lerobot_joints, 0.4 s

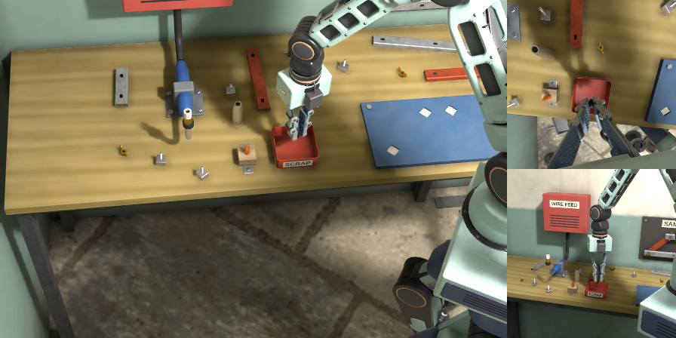R joints 32 40 19 109 -21 35 -142, 476 -139 881, -1 1 -100, -62 -78 0, 11. Torso joints 403. Camera 192 936 2342, 19 -53 -83, -92 -39 4
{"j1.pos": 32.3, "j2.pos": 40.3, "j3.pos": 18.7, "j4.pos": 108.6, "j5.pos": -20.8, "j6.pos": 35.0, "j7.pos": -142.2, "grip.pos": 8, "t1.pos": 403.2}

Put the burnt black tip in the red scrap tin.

{"j1.pos": 31.7, "j2.pos": 42.2, "j3.pos": 17.9, "j4.pos": 108.4, "j5.pos": -21.6, "j6.pos": 33.3, "j7.pos": -141.5, "grip.pos": 0, "t1.pos": 403.2}
